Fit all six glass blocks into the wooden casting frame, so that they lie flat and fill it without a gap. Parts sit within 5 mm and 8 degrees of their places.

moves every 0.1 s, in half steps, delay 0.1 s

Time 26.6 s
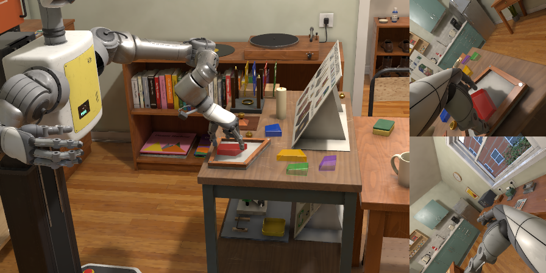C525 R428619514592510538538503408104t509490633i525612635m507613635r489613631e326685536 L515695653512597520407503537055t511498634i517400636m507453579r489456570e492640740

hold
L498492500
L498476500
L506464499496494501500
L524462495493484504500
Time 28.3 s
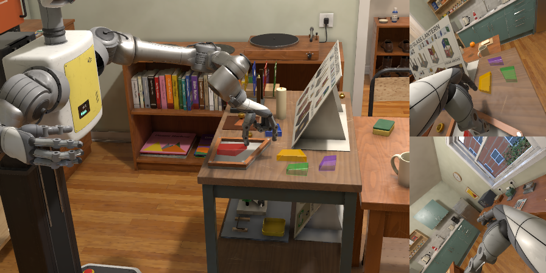C525 R428619514592510538538503408104t509490633i525612635m507613635r489613631e326685536 L542687643505599488406501466052t511496634i516402635m507453580r489456572e498642727

L546498487484464491500e512490469
L544500487484464491500e512486469
L544498485484466489500e513482465
L542498485484466489500e515476460
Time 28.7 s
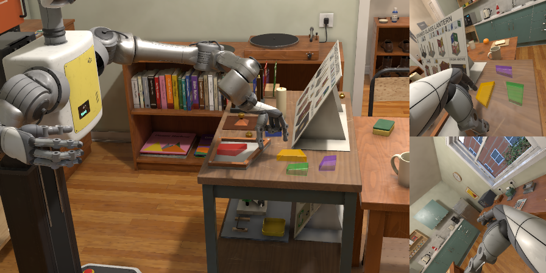C525 R428619514592510538538503408104t509490633i525612635m507613635r489613631e326685536 L552687640515597479418500443052t511496634i516402635m507453580r489456572e500639721

L542498485485464489500e516468456
L542498485487464486500e513476453
L542498485487464486500e512480447
L542500485487464484500e510484447
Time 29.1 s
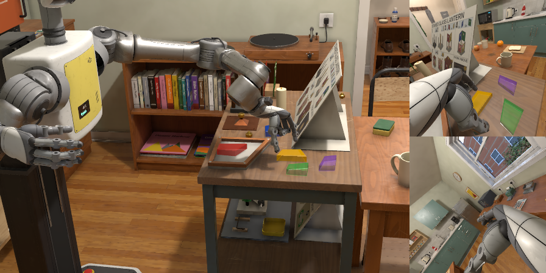C525 R428619514592510538538503408104t509490633i525612635m507613635r489613631e326685536 L562687636529593475435500424052t511496634i516402635m507453580r489456572e503633712

L544500483489464484500e510478437
L544500483491464484500e508476429
L544498483491464484500e506476425
L542500484493464483500e501480422
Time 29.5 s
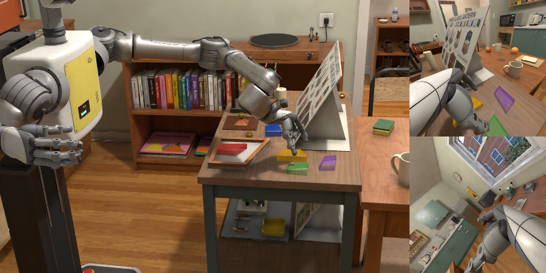C525 R428619514592510538538503408104t509490633i525612635m507613635r489613631e326685536 L572687633545587478457499410052t511496634i516402635m507453580r489456572e505629700

L541500482493464483500e495492415
L541500482495464483500e490494408
L541504482495466483500e484494399
L537508482496468482500e477508394
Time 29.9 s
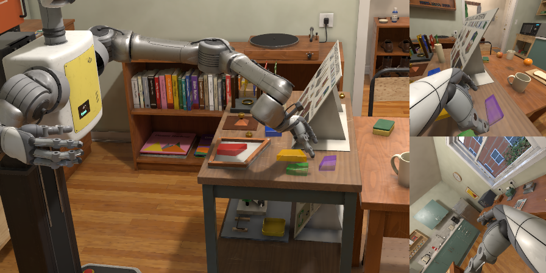C525 R428619514592510538538503408104t509490633i525612635m507613635r489613631e326685536 L582688629559580487481498402052t511496634i516402635m507453580r489456572e505626683

L528512486499476486500
L511520496500486492500
L502518502
L499512504
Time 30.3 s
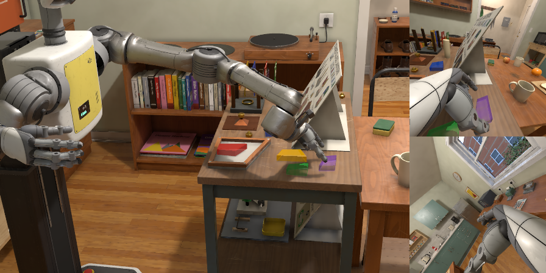C525 R428619514592510538538503408104t509490633i525612635m507613635r489613631e326685536 L588690627566575496496498400052t511496634i516402635m507453580r489456572e501628666

hold
hold
hold
L509510502
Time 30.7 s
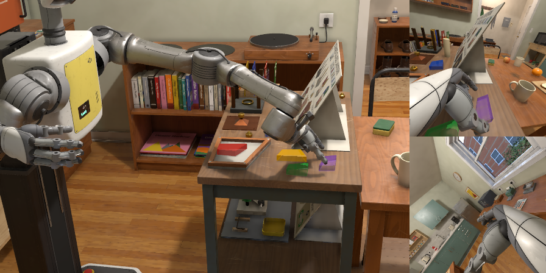C525 R428619514592510538538503408104t509490633i525612635m507613635r489613631e326685536 L588692627567574496496498400052t511496634i516402635m507453580r489456572e500630665

L519524502t500499500i500503500
L519530502t501496500i500505500
L511526502t500491500i500509500m500500499r500500499
L504518501t500499500i500502500m500501500r500500499
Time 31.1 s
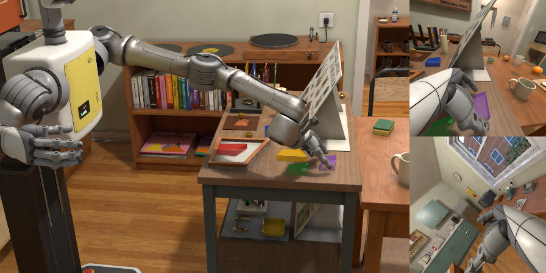C525 R428619514592510538538503408104t509490633i525612635m507613635r489613631e326685536 L592697627566575496496498400048t511494634i516406635m507453580r489456572e498632660

L500510502t500499500i500502500r500501500
Lt501497500i500504500m500500501r500500501
L496500503t501496500i500505500
Li500501500
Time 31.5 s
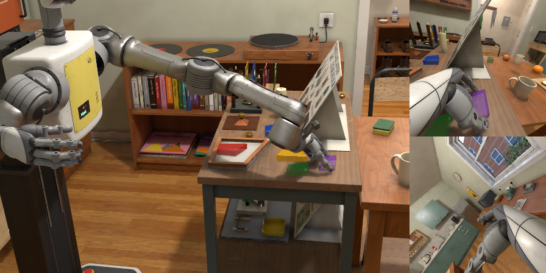C525 R428619514592510538538503408104t509490633i525612635m507613635r489613631e326685536 L592699627567574496496498400042t512489634i516411635m507453580r489457572e496634656

Lt500494500i500508500m500500499r500500499
Lt501477497i502525496m500500497r500500497
Lt503462492i504540490m500500496
Lt503459490i505540488r500500497
Lt503462491i505537490m500500497r500500497
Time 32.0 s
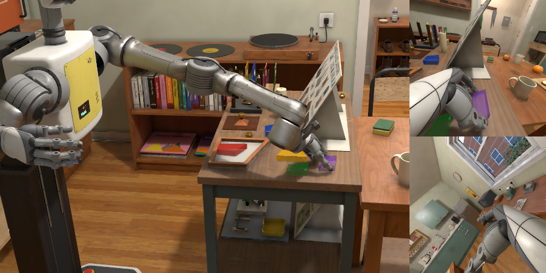C525 R428619514592510538538503408104t509490633i525612635m507613635r489613631e326685536 L592699627567574496496498400038t512487634i516414635m507453578r489457569e496634656

Lt502467493i503533492m500500497r500500497
L495496505t502471495i501530494m500500497r500500497
Lt501476496i500526495m500500497r500499497
Lt501480497i502521496m500500497r500499497
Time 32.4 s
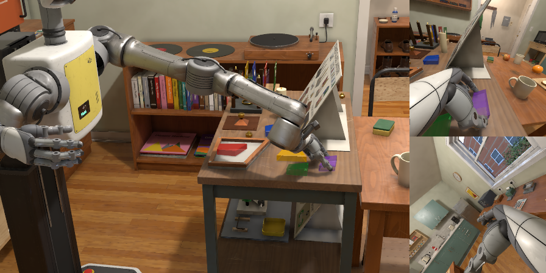C525 R428619514592510538538503408104t509490633i525612635m507613635r489613631e326685536 L592699627567574496496498400038t512487634i516414635m507453574r489456566e496634656

Lt501483498i502518497m500500497r500499497
Lt501486498i502516498m500500497r500499497
Lt500492500i500508500m500500499r500500499
L496498503t500499500i499500500m500500502r500501502
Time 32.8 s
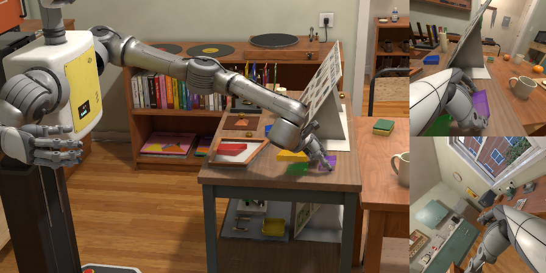C525 R428619514592510538538503408104t509490633i525612635m507613635r489613631e326685536 L592699627567574496496498400039t512488634i517413635m507453570r489455561e496634657

L496500503t500499500
L496504503t500499500i500499500
L496504503t500490499i501511499m500500507r500500507
L497504505t502477497i503524496m500500504r500500504
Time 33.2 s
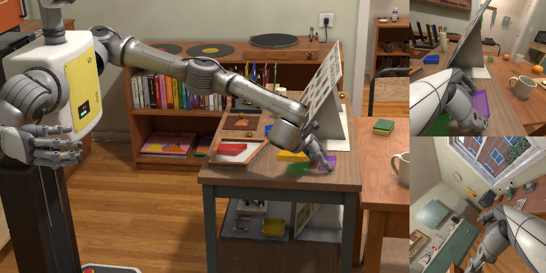C525 R428619514592510538538503408104t509490633i525612635m507613635r489613631e326685536 L592700627567574496496498400041t512489634i516411635m507453572r489456564e496634656

Lt502466494i504536492m500500499r500499500
Lt502468494i503533492r500500497
Lt502470495i503530494r500500497
Lt502472496i503526495m500500497r500499497
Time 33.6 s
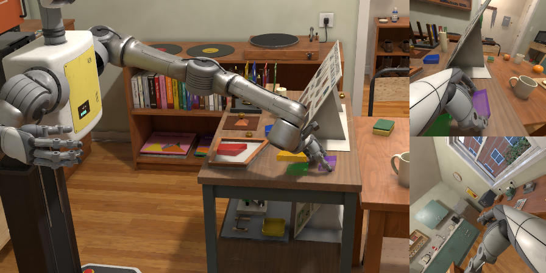C525 R428619514592510538538503408104t509490633i525612635m507613635r489613631e326685536 L592700627567574496496498400038t512488634i516414635m507453573r489456565e496635656

Lt502475497i503524496m500500497r500499497
Lt501477497i502523496m500500497r500499497
Lt501478497i501521496m500499497
L496492503t502472495i503527494r500499498
L496478503t502470495i503529494
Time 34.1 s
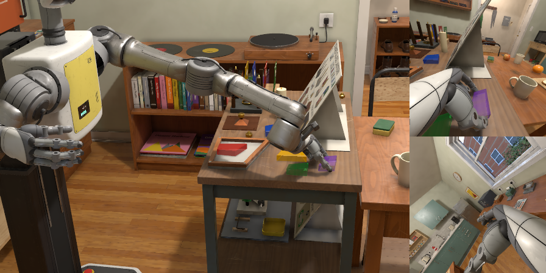C525 R428619514592510538538503408104t509490633i525612635m507613635r489613631e326685536 L592700627567574496496498400038t512488634i516414635m507453569r489455561e496635656

L491458506500502500500t502470495m500499499
L476438513t502470495
L452434524498506500500t502471495
L424446536498508500500t502471495i502528494
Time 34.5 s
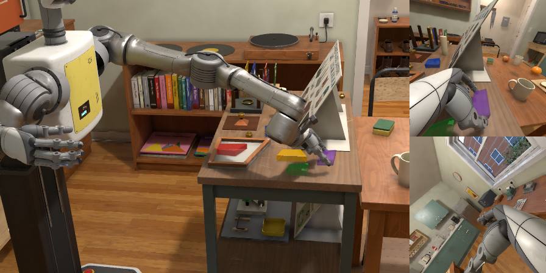C525 R428619514592510539538503408104t509490633i525612635m507613635r489613631e326685536 L590693627567574495495498400039t512487634i517414635m507451568r489454560e500630665

L403464544500510500500t502471495e527452607
L395480545500510502500t502472495e516450591
Re502498498 L393488546500510502500t502472496i503527495e509456576
L393492548500510502500t502473496e506452560
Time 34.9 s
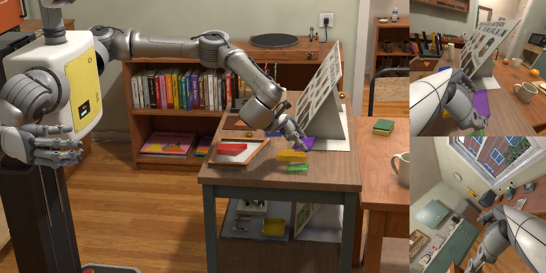C525 R428619514592510539538503408104t509490633i525612635m507613635r489613631e326685537 L572685634567574490488498401039t512488634i515414635m507451567r489454560e506620687

L393494548502508502500t502473496i504526495e500454551
L393490546502508502500t502473496e498446539
L395494545500508502500t502474496i503525495e496446523
L403496544501508504500t502473496i502526495e495448513
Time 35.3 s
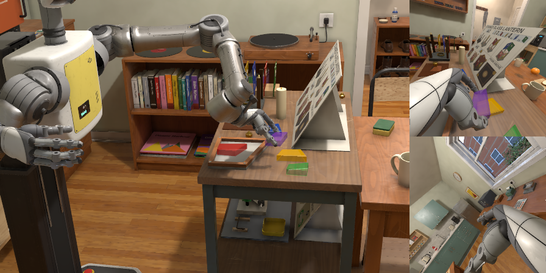C525 R428619514592510539538503408104t509490633i525612635m507613635r489613631e326685536 L550684643566573485480498402039t512488634i517414635m507451567r489454560e506610699

L414502538501508504500t502472496i502527495e496472509
L431512530502506502500t502472496e498480498
L453520522500504502500t502473496e498488488
L478524511t502473496e499500486
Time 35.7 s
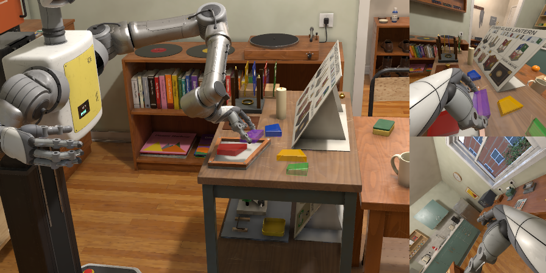C525 R428619514592510539538503408104t509490633i525612635m507613635r489613631e326685536 L532684650565574481474498403039t512487634i516414635m507451567r489454560e505602702

L493520504t502473496i503526495
Lt502474496
Lt502474496
L497498505t502473496
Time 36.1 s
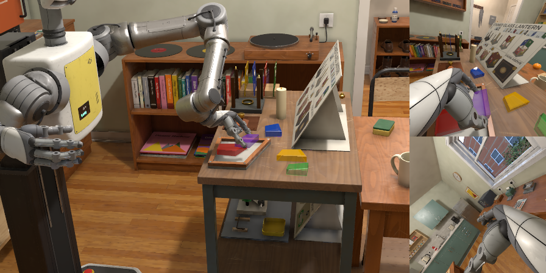C525 R428619514592510538538503408104t509490633i525612635m507613635r489613631e326685535 L530689651564574481474498404039t512487634i517414636m507451567r489454560e505603700

Lt502473495i502527494
Lt502473495
Lt503473495
Lt502473496
Lt502474496i502526495
L500498502t503474496i502525495
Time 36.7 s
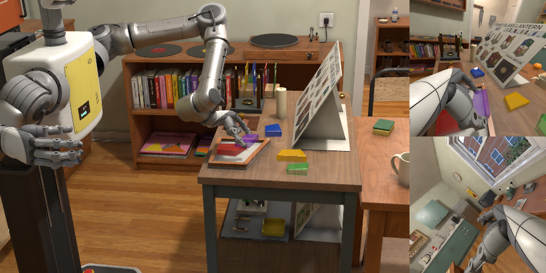C525 R428619514592510538538503408104t509490633i525612635m507613635r489613631e326685535 L530689651564574481474498404039t512487634i517414635m507451567r489454560e505603700

Lt503475496
Lt503475496i502524495
Lt503476497
Lt503476497i502524496
L498500502t503476497
L499502504498496502500t503475496
L501506504495494503500t503474496i502525495
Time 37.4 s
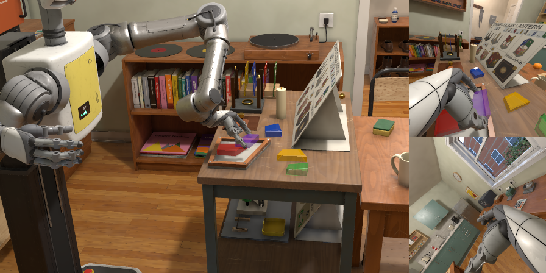C525 R428619514592510538538503408104t509490633i525612635m507613635r489613631e326685535 L530689651564574481474498404039t512488634i517414635m507451567r489454560e505603700

L501508504t503474496
L499510504t503474496
L496508503t503474496
L496508503t503474496
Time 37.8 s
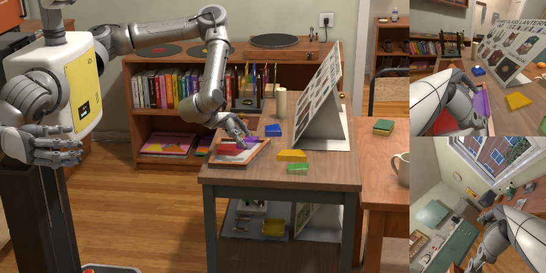C525 R428619514592510538538503408104t509490633i525612635m507613635r489613631e326685535 L530691652563575481476495403039t512488634i516414635m507451567r489454560e505605701

L498508502t503474496
L498508502t503474496
L498508502t503474496
L498508502t503474496
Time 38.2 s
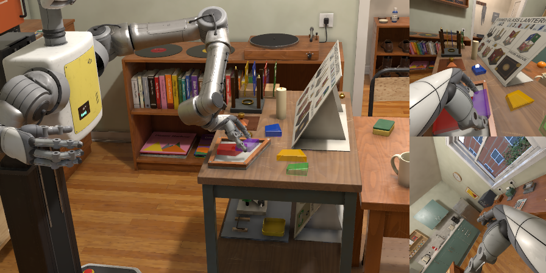C525 R428619514592510538538503408104t509490633i525612635m507613635r489613631e326685535 L530693651563575481476495403039t512488634i516414635m507451567r489454560e506606700

L498508502t503474496
L498508502t503474496
L498508502t503475496
L498508502t503475496
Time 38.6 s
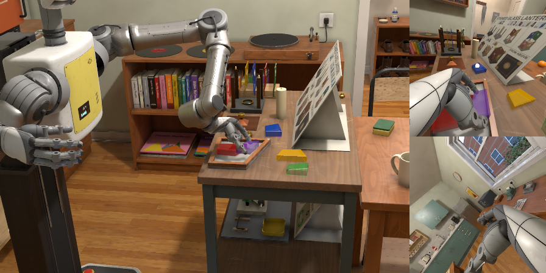C525 R428619514592510538538503408104t509490633i525612635m507613635r489613631e326685535 L530695652563575481476495403039t512488634i516414635m507451567r489454560e506608700

L498508502t503474496
L498508502t502481498i502519497
Lt501493500i501506500
L498498502t500501500i500499500
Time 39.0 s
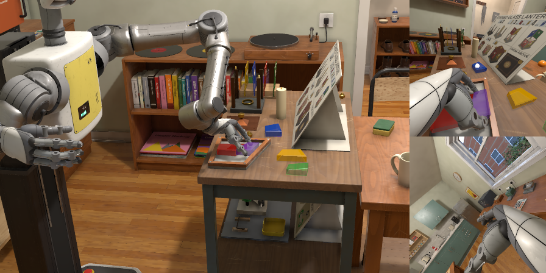C525 R428619514592510538538503408104t509490633i525612635m507613635r489613631e326685535 L530696652563575481476496403039t512488634i516414635m507451567r489454560e506609700

hold
hold
Lt500501500i500499500
Lt500503500i500498500
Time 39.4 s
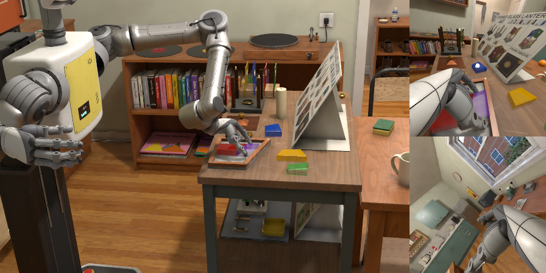C525 R428619514592510538538503408104t509490633i525612635m507613635r489613631e326685535 L530696652563575481476496403042t512490634i516412635m507451567r489454560e506608700

Lt499506500i500493500m500501504r500501502
Lt499504500i500494500m500502507r500502508
L498492500t500501500m500502508r500502507
L498478502m500501508r500503508
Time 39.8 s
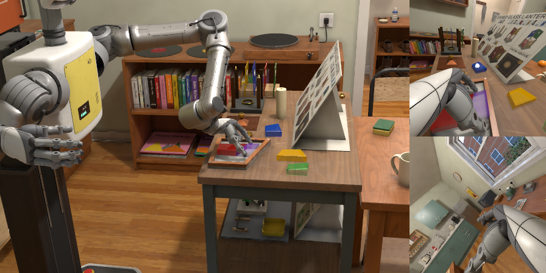C525 R428619514592510538538503408104t509490633i525612635m507613635r489613631e326685535 L530696652563575481476495403049t511494634i516406636m507452571r489456562e506608700

L505464513500496500500r500500507
L515456534500490500500t500499500r500500504
L530462559500482502500t500501500i500499500m500499502r500499501
L543476581502476502500
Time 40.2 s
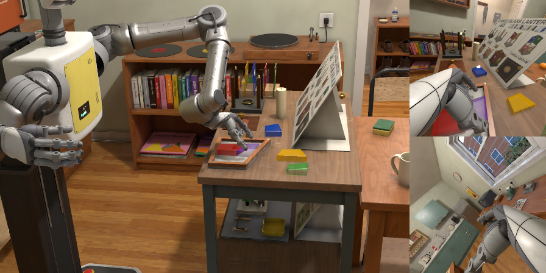C525 R428619514592510539538503408104t509490633i525612635m507613635r489613631e326685535 L532690654564575483479496402048t511493634i516405635m507453579r489457572e505604703

L549490594502470502500m500500501
L550498598502468500500
L549500594502470500500
L546500589502472500500
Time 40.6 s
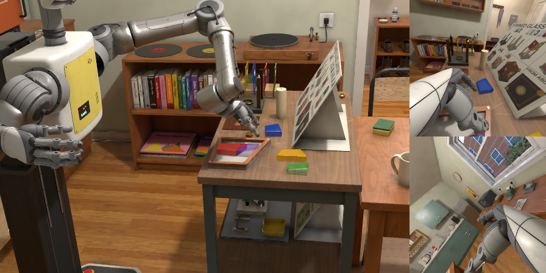C525 R428619514592510538538503408104t509490633i525612635m507613635r489613631e326685535 L540687670565576495496496400050t511494634i516404636m507453580r489457571e503602716

L540504578502476502500
L531510563500480502500
L521516545500486500500
L511520522
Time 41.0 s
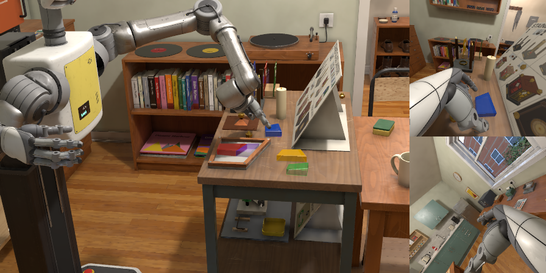C525 R428619514592510538538503408104t509490633i525612635m507613635r489613631e326685535 L550688689563577509516498401049t511494634i516404636m507453580r489457571e501603724

L502518508
hold
hold
hold
